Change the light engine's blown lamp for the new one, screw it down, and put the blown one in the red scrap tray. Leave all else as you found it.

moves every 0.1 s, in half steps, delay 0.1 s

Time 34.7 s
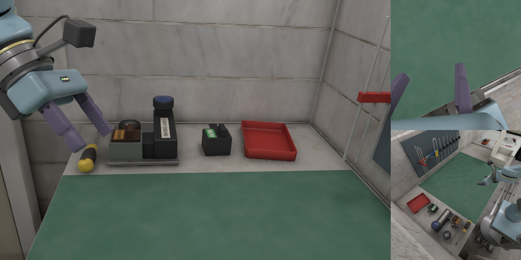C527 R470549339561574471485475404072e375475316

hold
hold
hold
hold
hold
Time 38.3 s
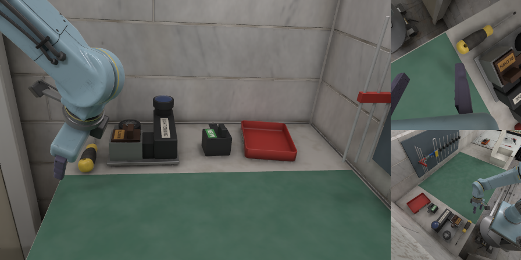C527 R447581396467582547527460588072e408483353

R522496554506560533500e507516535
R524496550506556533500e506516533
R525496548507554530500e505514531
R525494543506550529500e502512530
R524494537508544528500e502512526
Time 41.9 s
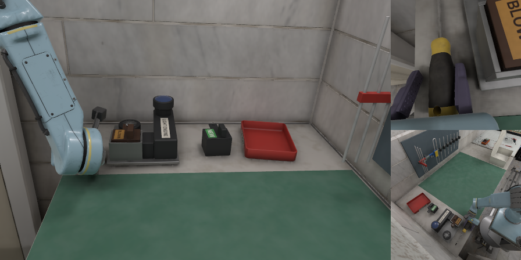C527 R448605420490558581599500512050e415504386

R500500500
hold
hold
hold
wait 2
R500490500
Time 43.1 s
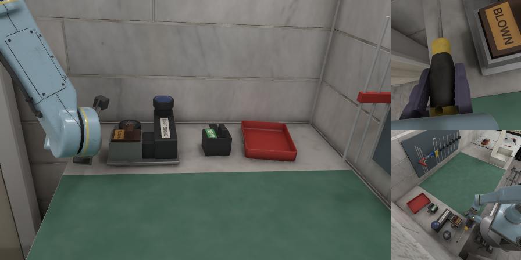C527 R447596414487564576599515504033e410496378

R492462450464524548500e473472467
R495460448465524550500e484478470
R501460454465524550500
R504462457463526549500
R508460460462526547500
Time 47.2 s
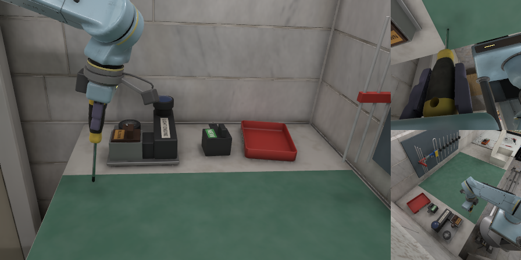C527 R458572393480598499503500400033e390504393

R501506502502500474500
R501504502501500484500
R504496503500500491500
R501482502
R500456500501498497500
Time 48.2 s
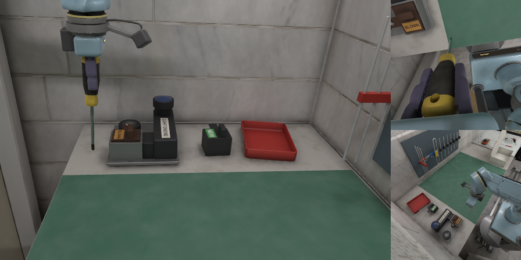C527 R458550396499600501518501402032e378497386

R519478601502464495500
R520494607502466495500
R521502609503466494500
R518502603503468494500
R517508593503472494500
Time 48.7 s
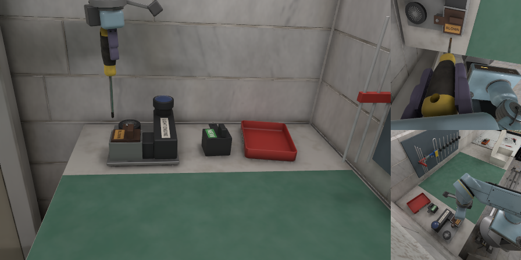C527 R463545423504600504550501413032e384500390

R514516578502476495500
R509516552500482496500
R507514530501490497500
R502508512502496499500
hold
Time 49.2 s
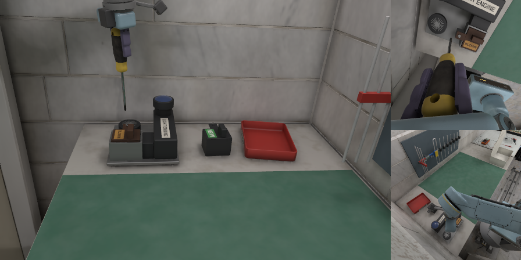C527 R465548438507600505564500423032e391507396

hold
hold
R503504494
R505508484
R509512475
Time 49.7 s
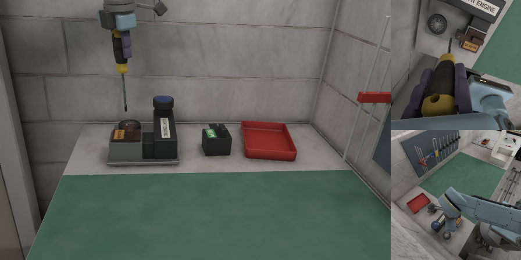C527 R466549437507600506564500423032e391507396

R509516470502500499500
R507516478
R503512489
R501508497
hold
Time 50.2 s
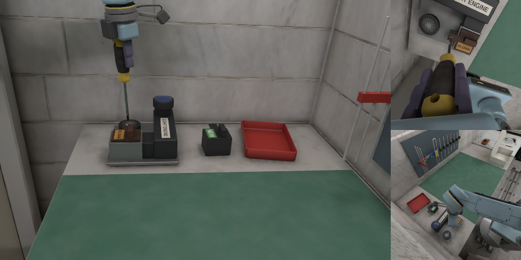C527 R468553432507600506564500423032e389506395

hold
hold
R500504500
R500510500
R500512500
R500510500500494500500
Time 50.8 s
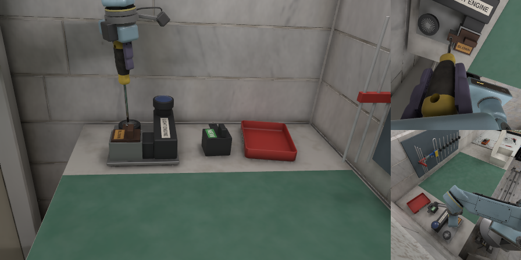C527 R467554432507600506564500423032e389506396

R504506503500472500500
R507506505500454500500
R506504503500466500500
R503504501499488498500
hold
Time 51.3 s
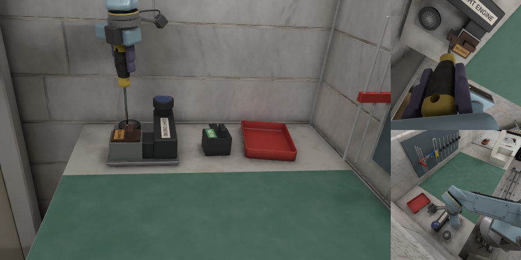C527 R468555433504600508580501440032e392504393

hold
R504506507499452498500
R506506515499402498500
R505508518498384501500
R502508517498384501500
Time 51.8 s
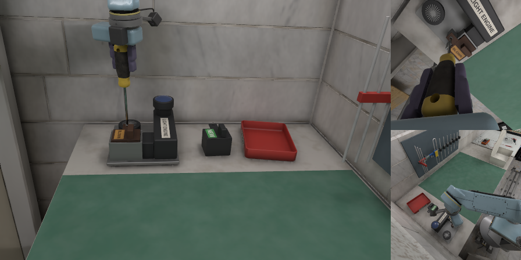C527 R468555434502600509596500473032e396502390

R497508515499386498500
R494506514500388500500
R491506514500390500500e528502492
R489506510500390500500
R486506507499390498500
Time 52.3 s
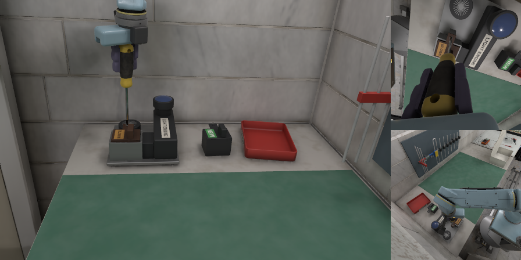C527 R467555438492600506570501571032e407500385

R485506506500390500500
R485506501500388500500
R485506497500384500500
R486506494500384500500
R486506491498384501500
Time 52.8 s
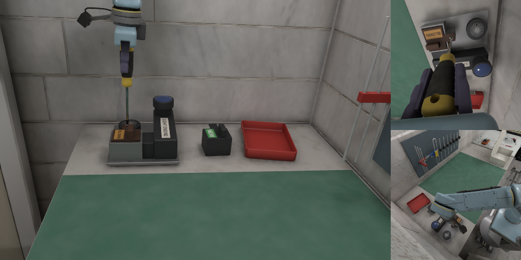C527 R463555439491600498472500596032e411499381

R489506488498386501500e499490485
R492506484498386501500
R495506482498384501500
R500506482498382501500
R504506482497382499500
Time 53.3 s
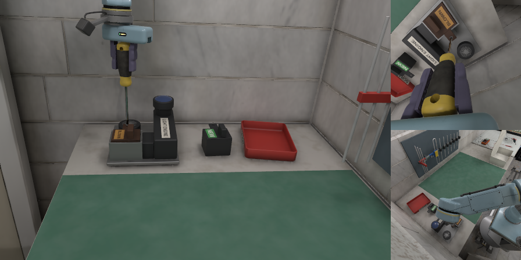C527 R460555436498600491402500520032e412495376

R507506483497384499500
R512506485497386499500
R515506485497388499500
R511500492497424499500
R505488497497478499500
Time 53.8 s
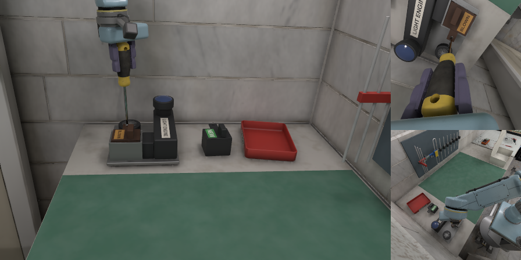C527 R462555432507600495437500422032e414491367

R498484501499534498500
R492490506499580498500e484506525
R489500513500606500500
R491502516500612500500
R494500514500614500500
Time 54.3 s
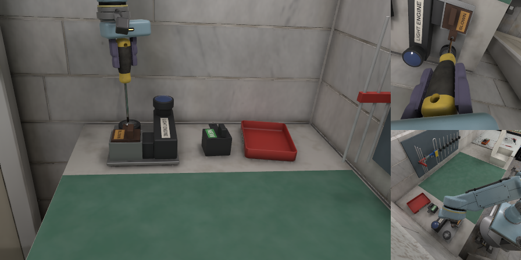C527 R461553433504600492412500452032e413492371

R498500517500614500500
R502500517502614499500
R506500515502614499500
R509500513500614500500
R511500512500614500500e494516523
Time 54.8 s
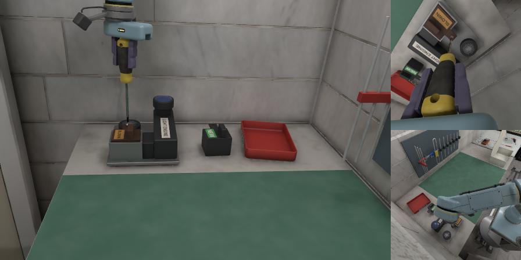C527 R461553437495600492417500555032e412497378

R514500509500612500500e491512521
R513498507502614499500e490508515
R517500502502612499500e489504510
R515500499500610500500e487504509
R515500494501608502500e482500509
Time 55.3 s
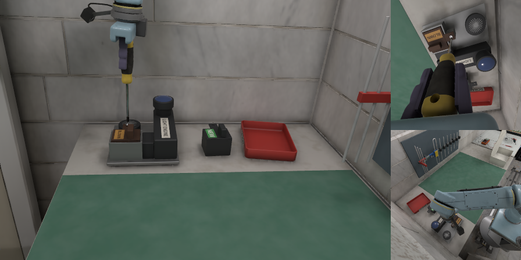C527 R464553439491600501508500600032e410500383

R514500493502606499500e478500509
R512500489502608499500e473500510
R510500488500610500500
R507498487500608500500
R503500485502610499500
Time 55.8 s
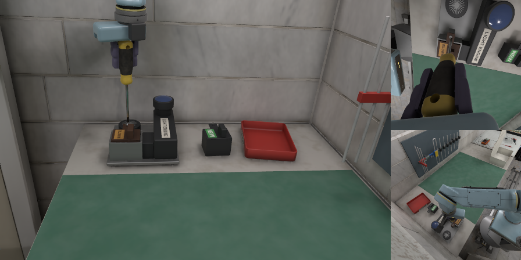C527 R468553437496600509590500544032e404500386

R501500484502614499500
R496498484502614499500e455516530
R495498487500594500500e459518530
R496500493500552500500
hold
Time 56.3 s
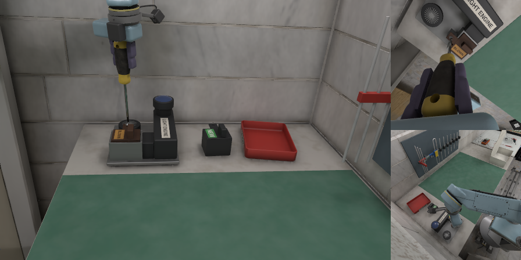C527 R468553433505600508585500447032e393503392

hold
hold
R497504499
R496508500500500500500
R496510502
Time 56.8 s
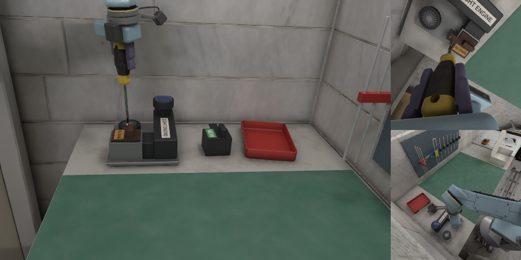C527 R468554433505600508581500441032e392503393

R500510500
R500506500
hold
hold
R504504507500452500500
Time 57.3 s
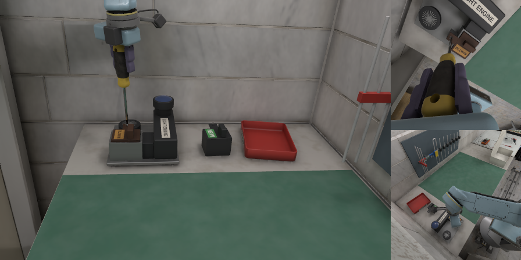C527 R468555433506600508581500441032e391503393

R505506513498404501500
R504506516498388501500
R499508516498388501500
R497508515498386501500
R494508514498388501500
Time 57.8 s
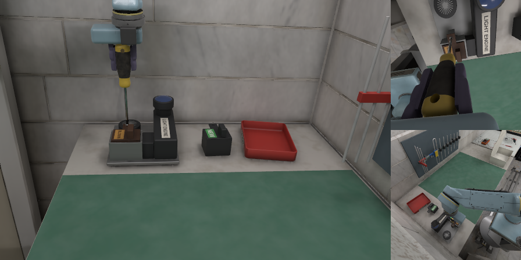C527 R468555436498600509597500525032e400500387

R490508515498390501500
R488508511498388501500e526504493
R486508507499388503500e521504493
R485508506499388503500e519502492
R483508502499386503500
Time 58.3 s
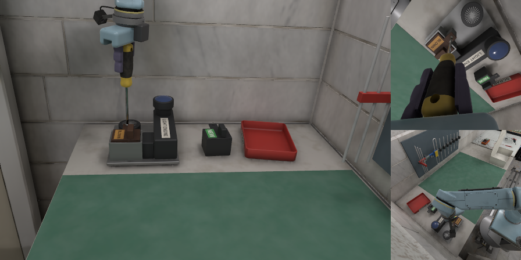C527 R465555439492600502528500596032e408500384

R483508498499386503500
R484508495499384503500
R485508492499382503500
R487508489499384503500
R490508485499384503500
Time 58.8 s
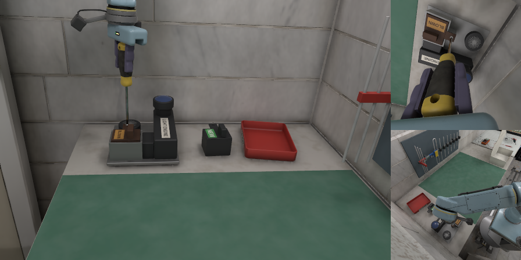C527 R461555438494600493428501570032e412498380

R493508483496382502500
R498508483496384502500e500486478
R502508483496382502500e501486477
R505508484496384502500e506486472
R509508484496384502500e509488470
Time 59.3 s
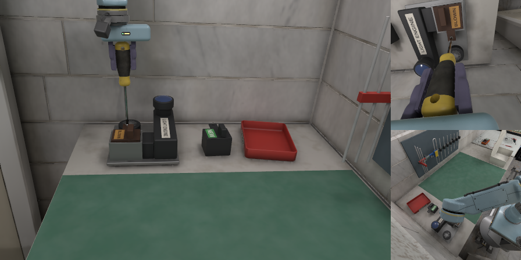C527 R460555434504600492405501468032e412493373

R513508486496386502500e510490472
R511502490496418502500
R504492495498470501500
R496486502498526501500
R490488507500576500500
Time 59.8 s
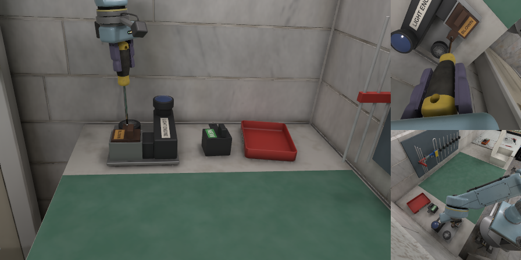C527 R462554431507600495443500418032e414491367

R490498512500604500500
R491500514500612500500
R495500516500616500500
R498500517500614500500
R501502515500612500500
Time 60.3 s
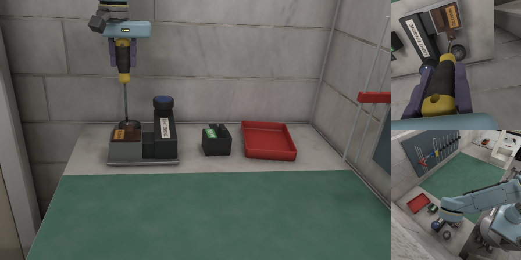C527 R460553435500600491400500502032e412494373

R504500516500614500500e494516528
R507500514500614500500e493516526
R511500512500614500500e495514521
R514500509502612499500e495512516
R514500506502614499500e493508513
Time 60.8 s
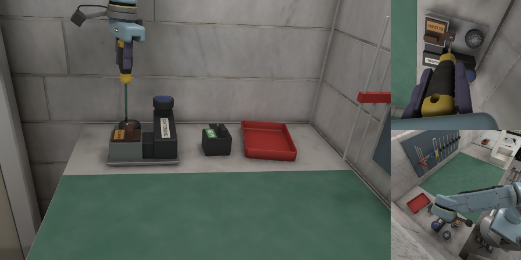C527 R462553439492600496454500589032e411498380

R515500503500614500500e490506512
R517500498500610500500e488502511
R516500496500608500500e482500509
R512500493502608499500e478500509
R513500491502608499500e473500510
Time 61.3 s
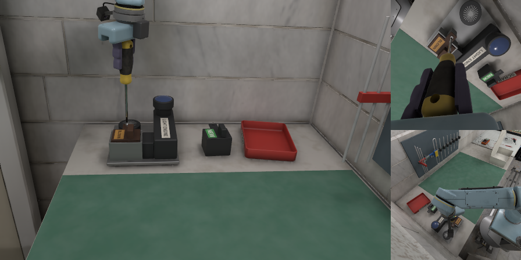C527 R466553439492600505555500583032e408499384

R510498488502608499500
R506498486502610499500
R503500485500612500500
R502500483501612502500
R499500485502614499500e455516530
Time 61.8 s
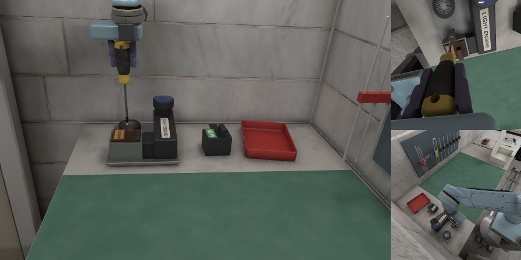C527 R468553435500600509600500495032e400500387

R495498487502600499500
R495500494500556500500
R500500496
hold
hold
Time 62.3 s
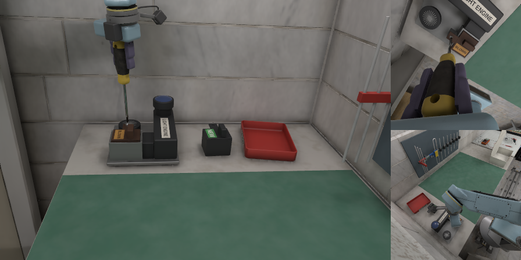C527 R468553433505600508581500441032e392503392

R500504500
R500510500
R500512500
R501510502500492500500
R503506505500452500500
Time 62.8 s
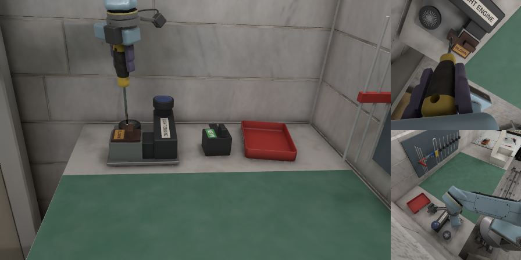C527 R468555433505600508581500442032e392503392

R505506513500408500500
R504506516498390501500
R500506518498388501500
R497506515498390501500
R494508514500388500500
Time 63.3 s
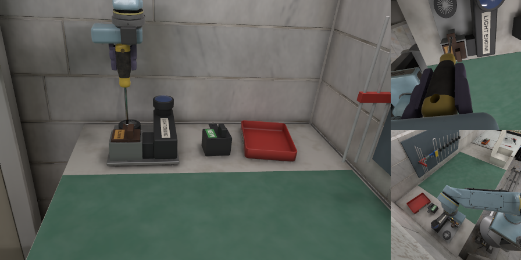C527 R468555436498600509597500524032e401500387

R491508514501388502500e529502491
R489508513498388501500
R485508510498388501500
R485508506501390502500
R485508501501388502500
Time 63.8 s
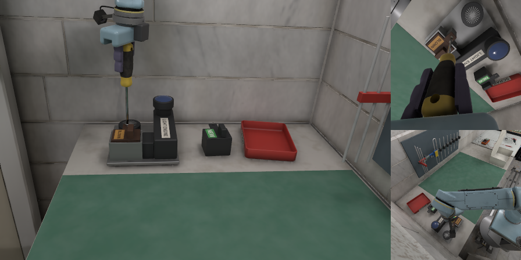C527 R465555439492600502528500596032e409500384

R484508499499388503500
R485508497499386503500
R486508491499386503500
R487508489499384503500
R491508487499384503500e498488483
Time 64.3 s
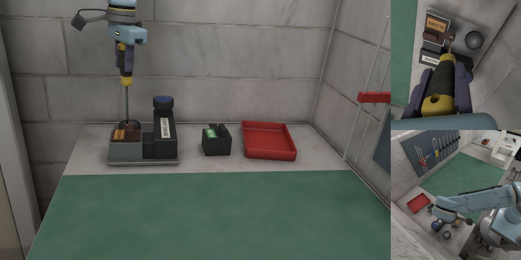C527 R461555438494600494430500571032e412498379

R494508485498382501500
R496508484498382501500
R502508483498384501500
R507508483496382502500
R509508484496386502500
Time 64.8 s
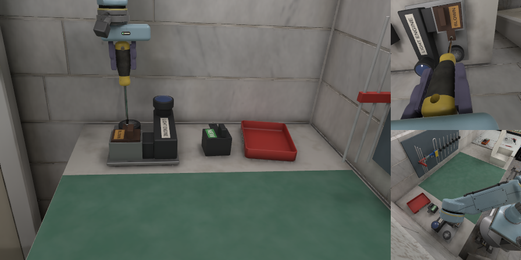C527 R460555434504600492405501470032e412494373

R513508486498388501500
R511502490498414501500
R504492495497462499500
R498486501497520499500
R494488505500572500500
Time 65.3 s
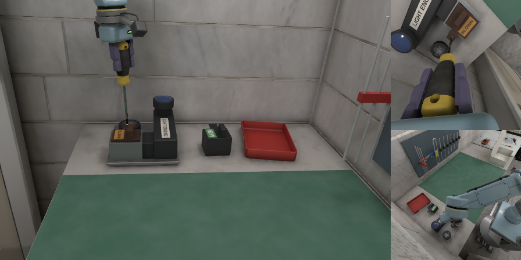C527 R462554432508600495444500417032e414491366

R490498512500602500500
R491500514500612500500
R494500514500612500500e491516534
R498500517500612500500
R500500518502612499500
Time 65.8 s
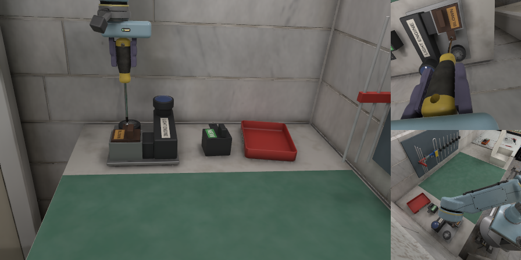C527 R460553435500600490400500500032e413494373

R506500515502614499500
R507500514500616500500
R511500512500612500500
R514500509502614499500
R514500504502612499500e491508516
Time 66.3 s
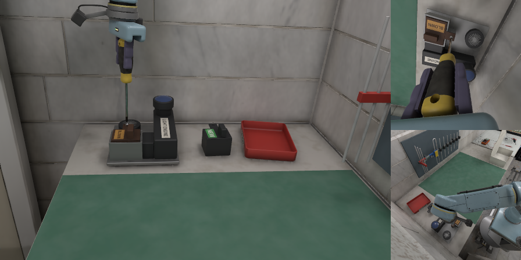C527 R462553439492600495453500588032e412498380

R515500503500610500500e488508515
R516500501500610500500e486504512
R516500496502610499500e482500509
R514500493502608499500e477498508
R512500489503610501500e473498510
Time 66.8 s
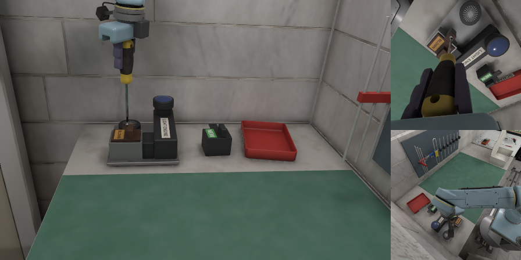C527 R466553439492600505553500585032e409499383

R510498488503608501500
R506498486500608500500
R503500485500608500500
R501500486500608500500
R497500486500608500500
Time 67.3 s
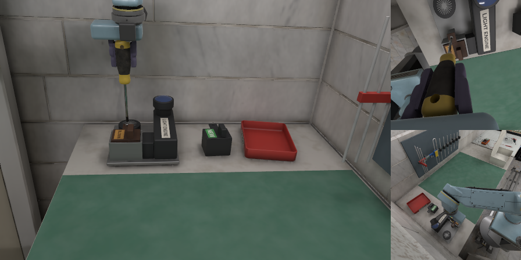C527 R468553435500600510600500498032e400499386

R495500487502604499500
R495498491502566499500
R498498496500522500500
hold
hold
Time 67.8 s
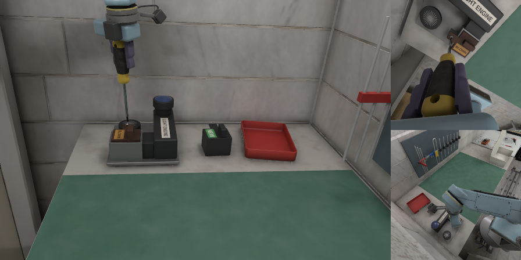C527 R468553433506600508581500441032e393502391

R500506500
R500512500
R500514500
R501512502500492500500
R504508507500452500500e516496492
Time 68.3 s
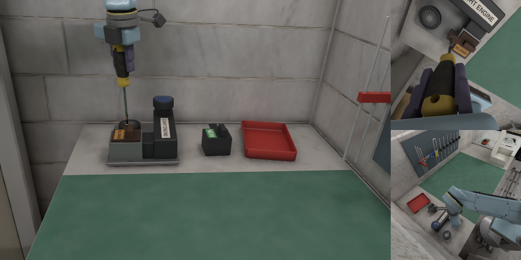C527 R467555433505600508581500442032e392502391

R505508513498408501500e533490481
R504508516498390501500e542490476
R501508515500388500500
R498508517498388501500
R493508517498388501500
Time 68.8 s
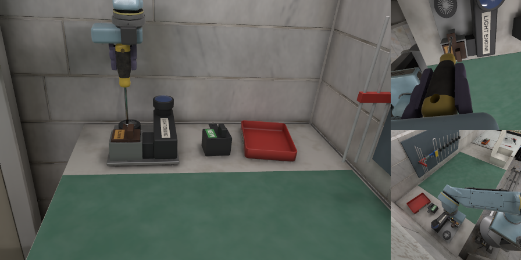C527 R468555436498600509597500524032e401499386

R491508514500388500500
R488508511500390500500
R487510509500390500500
R486510507498388501500
R484510504499388503500e513500495
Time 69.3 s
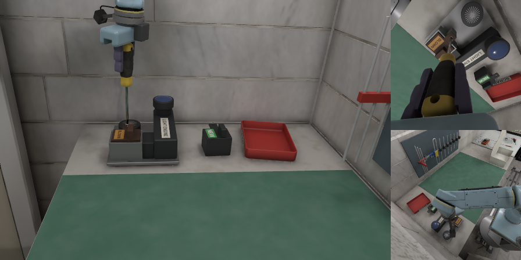C527 R465554439492600502528500596032e409499383

R484510499499388503500e508498494
R484510495501386502500
R485510492499386503500
R487510489499384503500
R491510487499384503500
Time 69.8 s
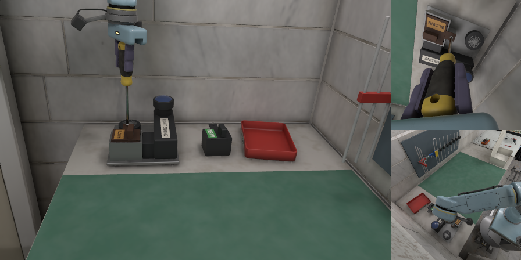C527 R461554438494600493430501571032e412498380

R494510485497382504500
R496510484496382502500
R500510482498384501500
R504510482496384502500e502486474
R509510484496384502500e504488478
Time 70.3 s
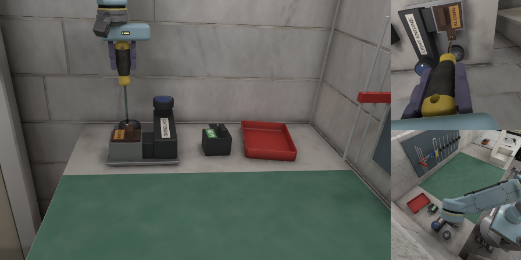C527 R460554434504600492404501470032e413493372

R513510486496386502500
R511504490496414502500
R504494495497464499500
R498488501497520499500
R494488505498572501500
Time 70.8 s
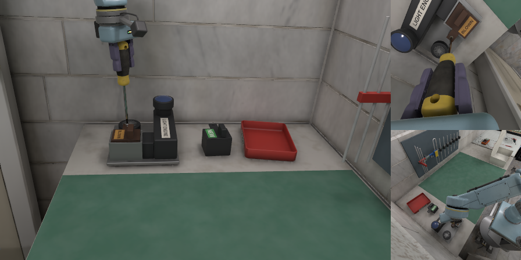C527 R462554432508600495444501417032e414491366

R490496512500604500500
R490500515500614500500
R492500515500612500500
R499500516502612499500
R502500517502614499500
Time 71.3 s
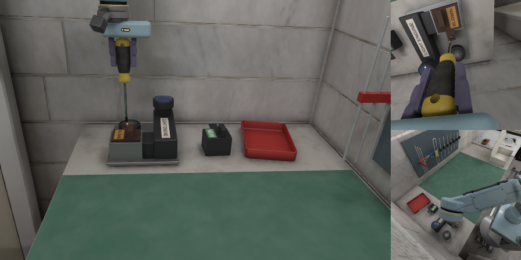C527 R460553435500600490400500500032e413494373

R506500515500614500500
R507502514500614500500e494518528
R511500512500612500500
R512500510502614499500
R516500505502614499500
